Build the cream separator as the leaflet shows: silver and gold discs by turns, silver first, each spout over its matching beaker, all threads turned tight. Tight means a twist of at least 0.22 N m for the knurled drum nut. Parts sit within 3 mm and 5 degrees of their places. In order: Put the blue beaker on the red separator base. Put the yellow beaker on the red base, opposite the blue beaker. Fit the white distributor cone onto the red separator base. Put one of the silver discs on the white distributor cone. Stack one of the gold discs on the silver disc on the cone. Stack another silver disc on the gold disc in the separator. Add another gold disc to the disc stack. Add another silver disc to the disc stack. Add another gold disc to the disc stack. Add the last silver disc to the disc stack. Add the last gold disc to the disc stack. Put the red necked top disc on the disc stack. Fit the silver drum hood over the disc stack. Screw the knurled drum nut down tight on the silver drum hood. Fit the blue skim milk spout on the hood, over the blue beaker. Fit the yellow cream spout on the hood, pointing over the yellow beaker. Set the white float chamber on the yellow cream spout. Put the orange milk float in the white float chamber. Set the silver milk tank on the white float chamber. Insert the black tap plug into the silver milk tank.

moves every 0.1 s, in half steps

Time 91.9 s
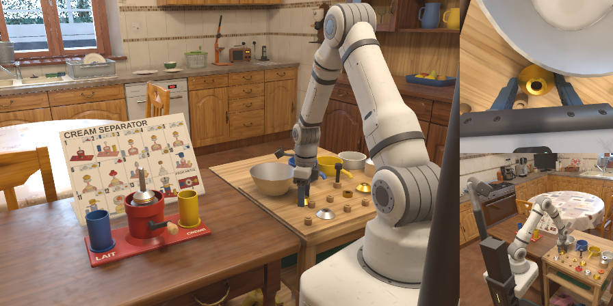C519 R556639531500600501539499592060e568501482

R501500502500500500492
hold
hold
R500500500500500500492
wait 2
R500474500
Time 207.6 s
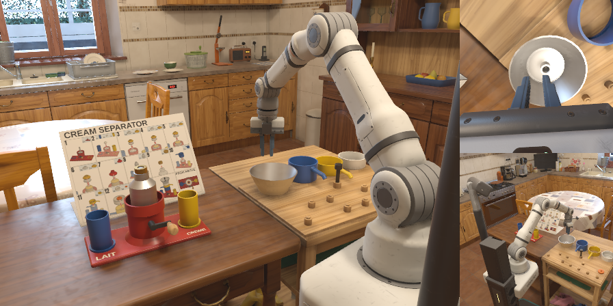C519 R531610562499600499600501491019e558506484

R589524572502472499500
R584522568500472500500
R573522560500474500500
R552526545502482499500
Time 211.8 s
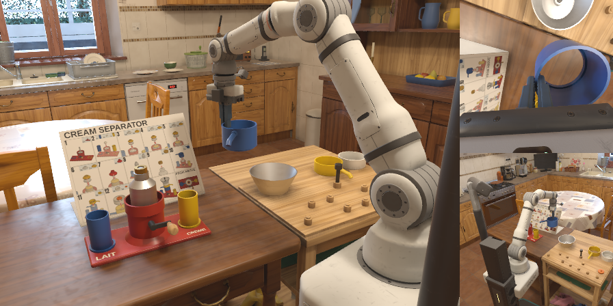C519 R494576539500600500579500439004e548496466

R408488433500538500500
R406490433500538500500
R406488433500538500500
R406488433498538501500
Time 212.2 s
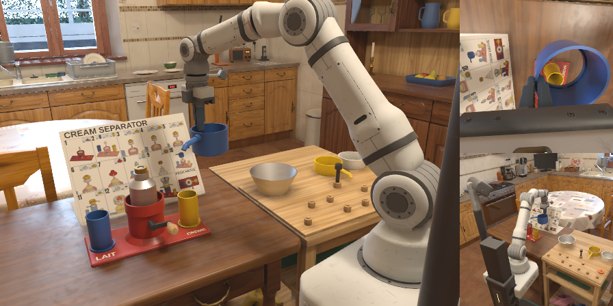C519 R472574523501600500557500418004e540498461

R406488433498538501500
R407488435500540500500
R407488435500540500500
R406488433500538500500
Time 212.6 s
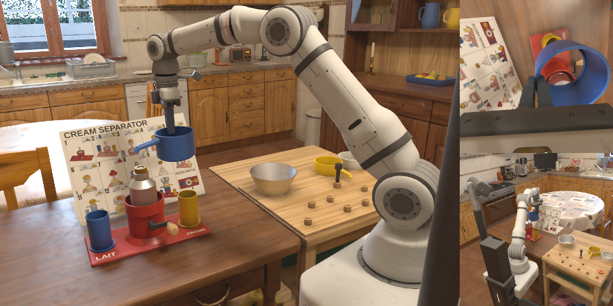C519 R452572510500600500532500405004e530502457

R412488438501536502500
R420492444501532502500
R442502458500524500500
R463512473500514500500
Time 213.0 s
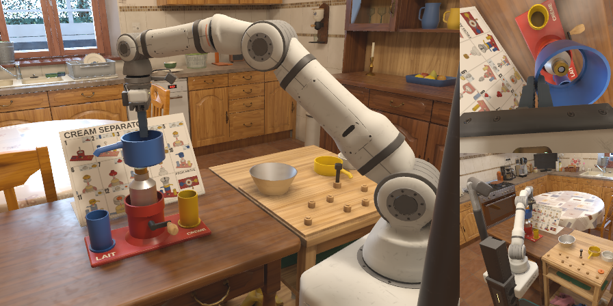C519 R438571499500600500512500401004e520509454

R482510488498508501500
hold
hold
hold
hold
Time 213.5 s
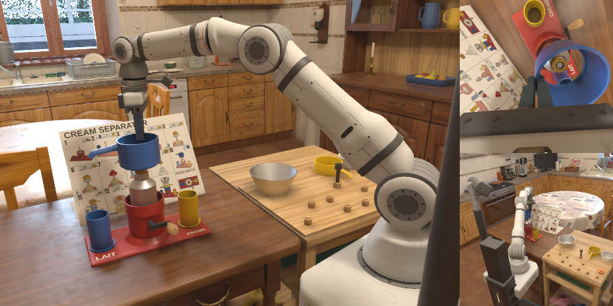C519 R436572498500600500510500400004e518511454

hold
R499510498501500502500
R499522498499500504500
R501538498
R502548501
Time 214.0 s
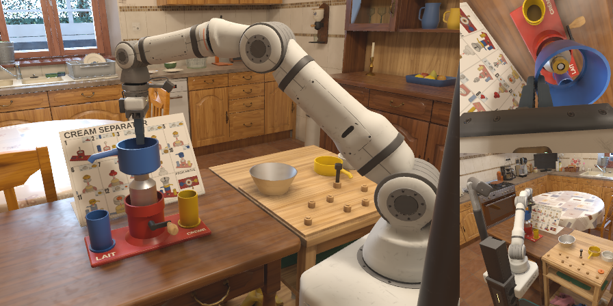C519 R436576498498600500510500400004e519510454

R500562500
R498570501
R500566500
R500554500
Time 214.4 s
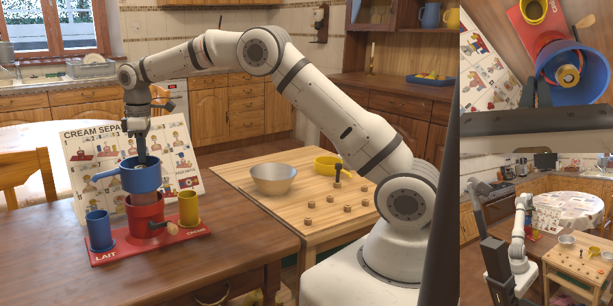C519 R436590498498600499510500400004e517512455

R500538500
R500526500
R502516499
R502512499
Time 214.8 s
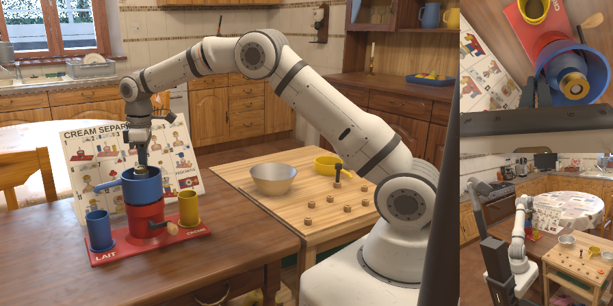C519 R436597498498600499510500400004e516513455

R499510498
R499510498
hold
hold
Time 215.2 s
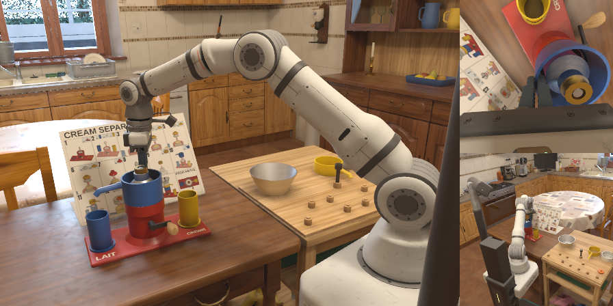C519 R436599498498600500510500400004e516514455

R500500500500500500511
hold
hold
hold
R502496501
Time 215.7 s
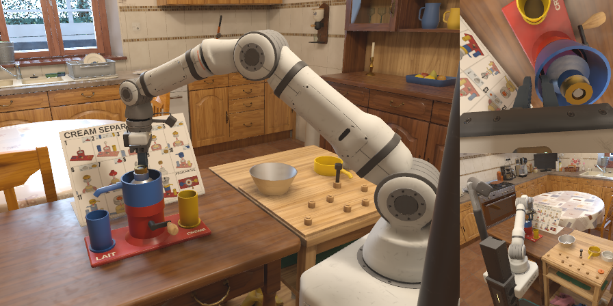C519 R436599498498600500510500400015e516514455

R502474501
R510454507500498500500
R539462528500492500500
R573486552500486500500
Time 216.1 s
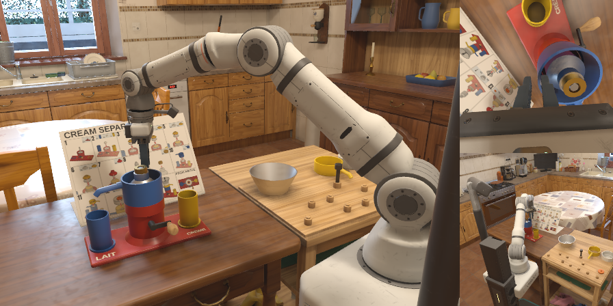C519 R439592501498600500512500401015e519511456

R591508566500482500500
R594514567500480500504
R593518565500482500500
R591516566499482498500
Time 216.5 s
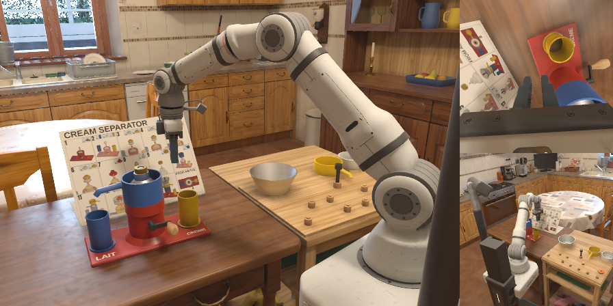C519 R458595514498600499525500403018e529505461

R591516566499482498500
R591518566502482499500
R592518567502482499500
R591516566500482500500
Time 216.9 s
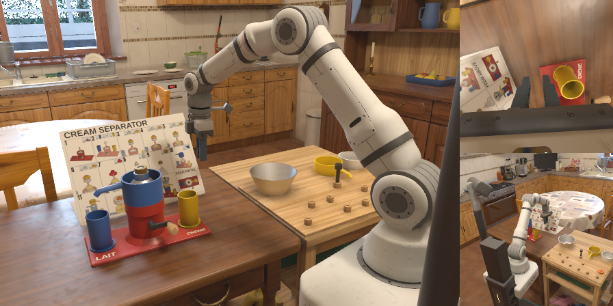C519 R477598528498600500537500407019e538502466

R591516566500482500500
R593518565500482500500
R592516567502482499500
R591518566501482498500
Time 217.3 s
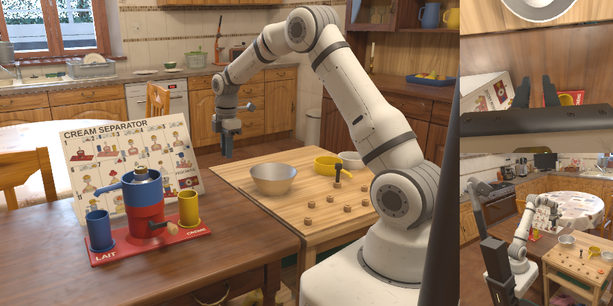C519 R494601540498600499548500412019e546502473

R591518566499482498500
R591518566500482500500
R592518567502482499500
R592516567502480499500
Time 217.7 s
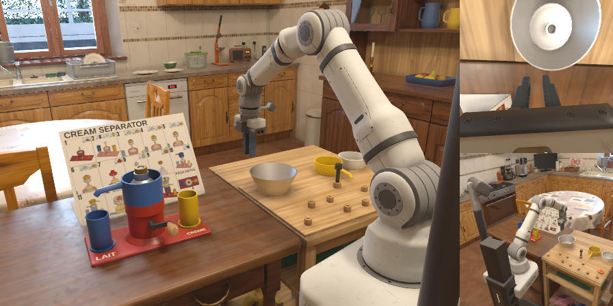C519 R513605553499600499559500419019e553505481

R591516566500480500500
R591518566500482500500
R591516566502482499500
R591516566501482498500
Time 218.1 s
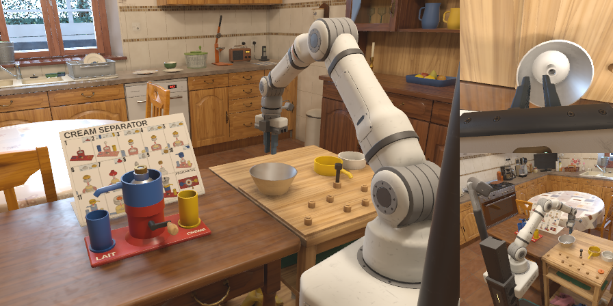C519 R534609569499600499571500429019e561510489

R592516567501482498500
R592518567500482500500
R591518566500482500500
R591518566502482499500
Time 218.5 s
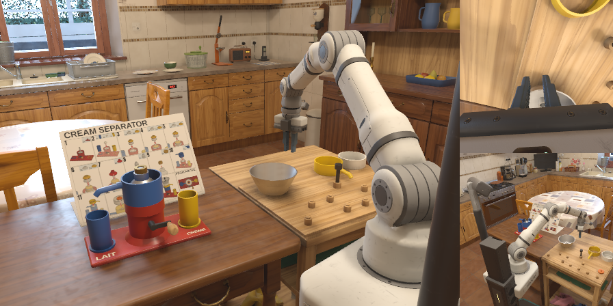C519 R553613582499600499579500439019e569518498

R591518566502482499500
R591518566500482500500
R584524561500484500500
R574530554502486499500
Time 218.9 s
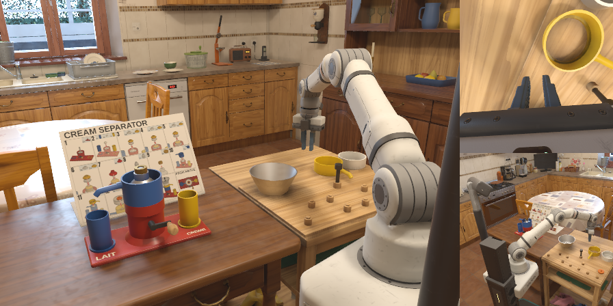C519 R572617595500600499586500449019e578530507

R548536536502490499500
R526536518
R508524506
hold
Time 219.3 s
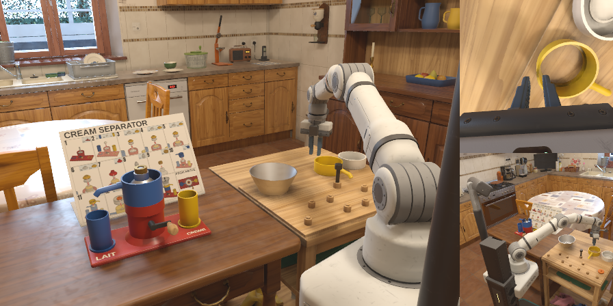C519 R579624600500600500589500453019e581538511

hold
hold
R501522498
R503542497500498500500
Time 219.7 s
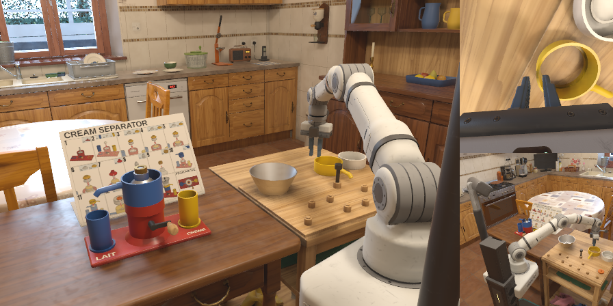C519 R579627600500600500588500453019e581539511

R503548497
R502534499
R500516500
R500506500
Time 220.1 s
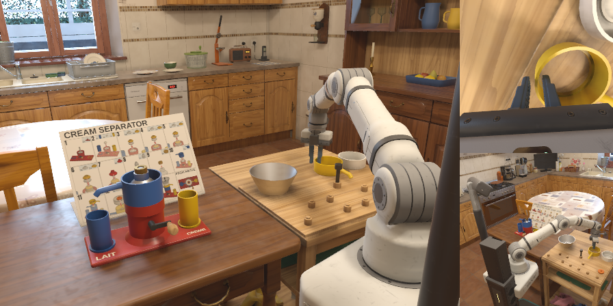C519 R579633600500600500589500454019e581542513

hold
R499500498500500500481
hold
hold
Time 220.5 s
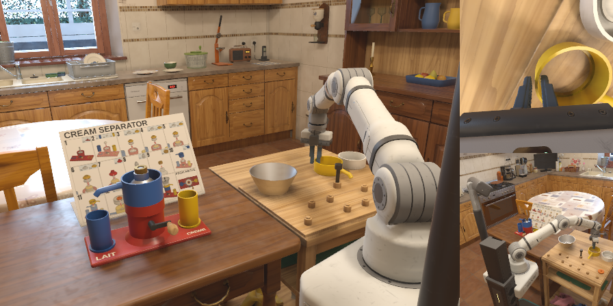C519 R579633600500600500589500454014e581542513

hold
hold
hold
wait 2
R499472498
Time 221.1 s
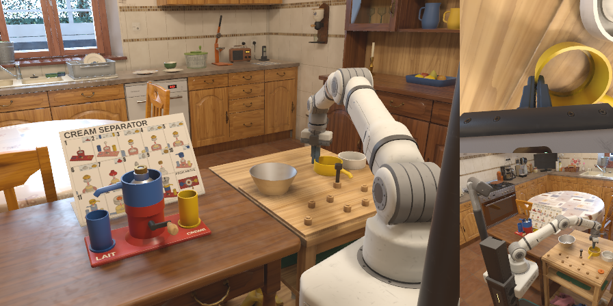C519 R579633600500600500589500454002e581542513

R495442495
R478416481500494500500
R459410464499486498500
R442418448499482498500
